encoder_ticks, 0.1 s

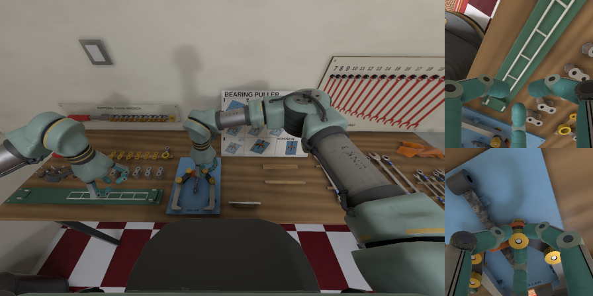R joints 94 1 -106 87 -112 88 24, 476 73 50, 0 0 -100, -81 -58 0, 19, tips 0 -17 146, 15 6 146, -15 12 147. L joints 64 75 -60 125 -135 120 68, 379 378 101, 0 0 -100, 49 87 0, 24, tips 0 20 133, 17 -10 133, -17 -10 133. Torso joints 324. Base. Head 0 46. Camera 122 2 560, 69 0 -73, 0 -100 0
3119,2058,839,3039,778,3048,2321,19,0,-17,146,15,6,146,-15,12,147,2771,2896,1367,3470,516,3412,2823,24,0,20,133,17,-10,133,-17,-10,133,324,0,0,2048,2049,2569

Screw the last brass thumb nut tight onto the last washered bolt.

3106,2058,858,3036,756,3072,2549,4,0,-10,143,2,4,140,-4,0,140,2770,2897,1367,3469,517,3411,2823,24,0,20,133,18,-10,133,-17,-10,133,324,0,0,2048,2049,2569
